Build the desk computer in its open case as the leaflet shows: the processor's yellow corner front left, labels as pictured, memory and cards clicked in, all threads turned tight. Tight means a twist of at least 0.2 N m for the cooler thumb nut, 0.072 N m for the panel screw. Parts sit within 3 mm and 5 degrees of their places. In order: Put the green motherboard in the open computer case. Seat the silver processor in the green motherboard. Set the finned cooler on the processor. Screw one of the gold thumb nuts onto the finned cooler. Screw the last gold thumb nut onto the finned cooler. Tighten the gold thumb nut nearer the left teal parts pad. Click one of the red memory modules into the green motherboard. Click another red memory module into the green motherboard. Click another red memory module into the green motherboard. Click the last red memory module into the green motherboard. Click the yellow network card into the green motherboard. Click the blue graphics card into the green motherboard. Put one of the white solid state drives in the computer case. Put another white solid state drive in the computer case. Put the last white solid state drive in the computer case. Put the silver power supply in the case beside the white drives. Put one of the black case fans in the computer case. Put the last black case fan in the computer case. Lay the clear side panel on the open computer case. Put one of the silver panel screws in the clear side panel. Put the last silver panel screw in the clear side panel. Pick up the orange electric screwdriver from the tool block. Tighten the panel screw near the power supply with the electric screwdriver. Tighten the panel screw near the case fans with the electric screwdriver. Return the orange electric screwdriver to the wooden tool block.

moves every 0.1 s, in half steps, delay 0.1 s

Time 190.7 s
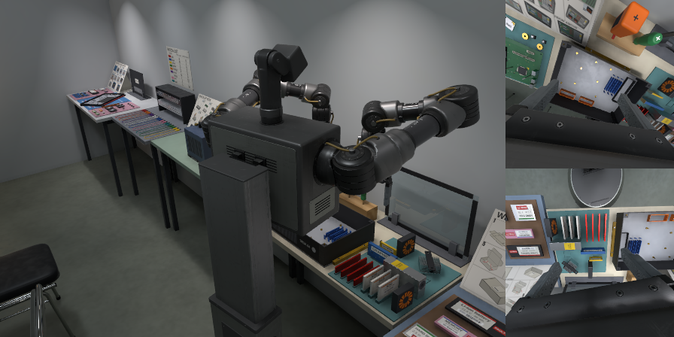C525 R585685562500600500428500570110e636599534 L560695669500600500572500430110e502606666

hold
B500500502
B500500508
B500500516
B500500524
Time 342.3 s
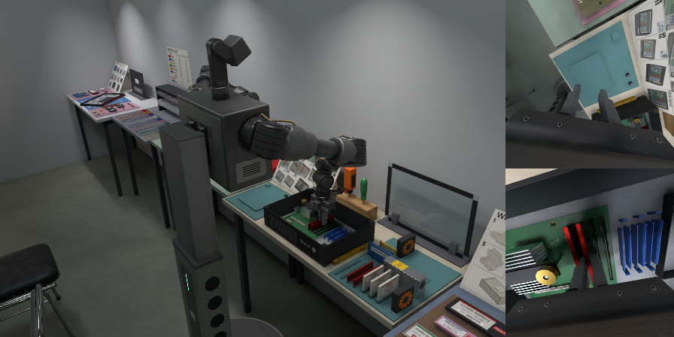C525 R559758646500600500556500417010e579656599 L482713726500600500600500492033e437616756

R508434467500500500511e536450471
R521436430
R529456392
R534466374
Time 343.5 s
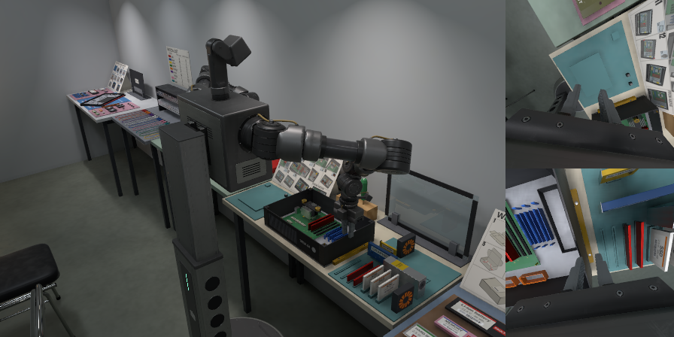C525 R575740587500600500556500417022e596639539 L482713726500600500600500492033e437616756

R528562394
R522554421
R513538451
R506518480
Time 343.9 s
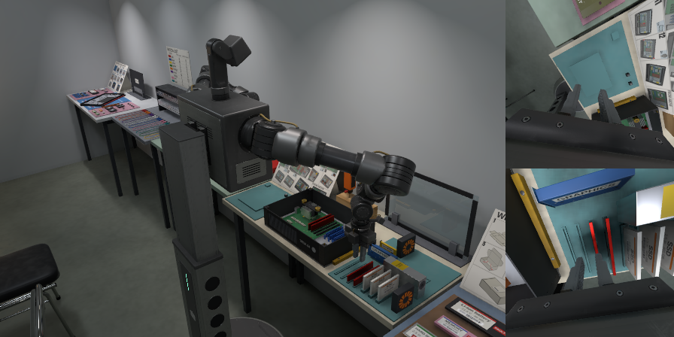C525 R581752565500600500557500418022e589643518 L482713726500600500600500492033e437616756

R502506494
hold
hold
hold
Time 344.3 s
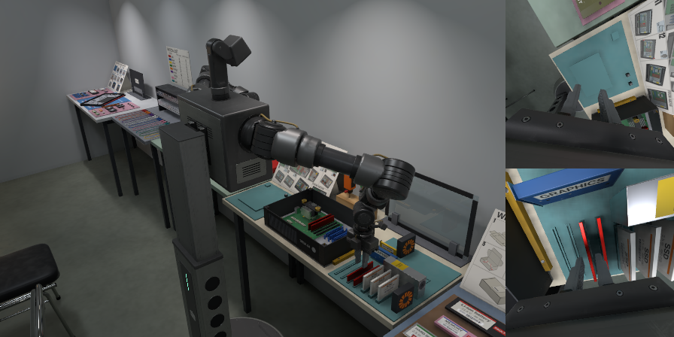C525 R581754564500600500557500418022e589644517 L482713726500600500600500492033e437616756

R497514501e503502509
R494528501
R496532499
R498530499
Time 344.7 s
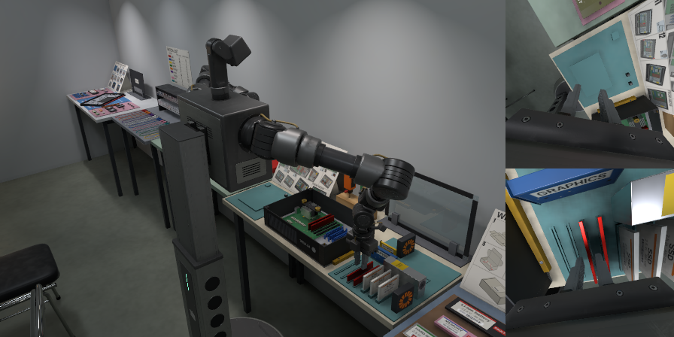C525 R580758564500600500557500418022e589646519 L482713726500600500600500492033e437616756

R498522499
R500514500
hold
hold
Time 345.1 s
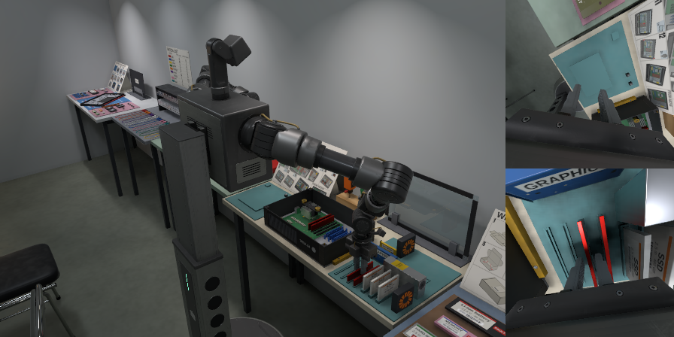C525 R580761563500600500557500418022e589648520 L482713726500600500600500492033e437616756

R500500500
R500500500500500500478
hold
hold
hold
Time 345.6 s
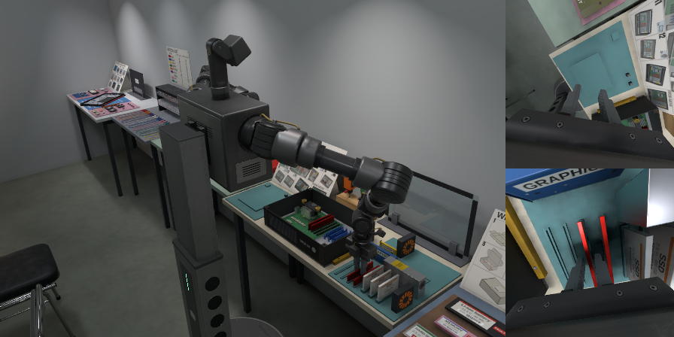C525 R580762564500600500557500418012e589648520 L482713726500600500600500492033e437616756

hold
hold
hold
hold
R500464500
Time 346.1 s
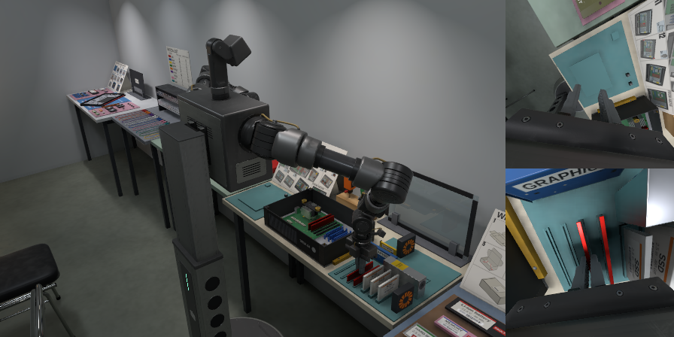C525 R580762563500600500557500418005e589648520 L482713726500600500600500492033e437616756

R500426500
R500408500
R498408499
R500406500
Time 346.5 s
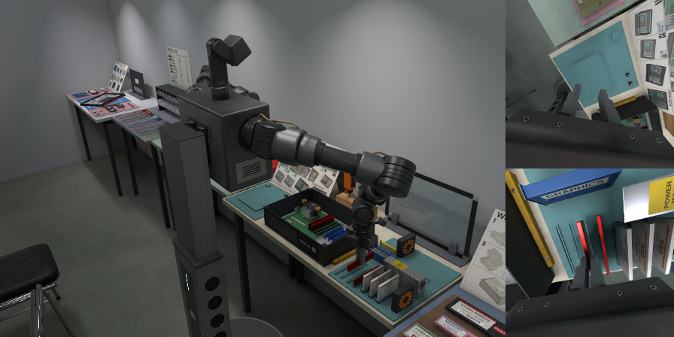C525 R580745564500600501557500418005e589639515 L482713726500600500600500492033e437616756

R500412500e502446487
R500444500
R500478500
hold
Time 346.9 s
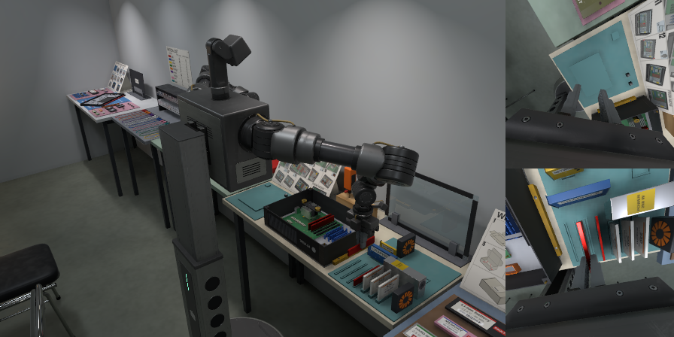C525 R580733564500600500557500418005e589632512 L482713726500600500600500492033e437616756

hold
hold
R496500521
R488500547
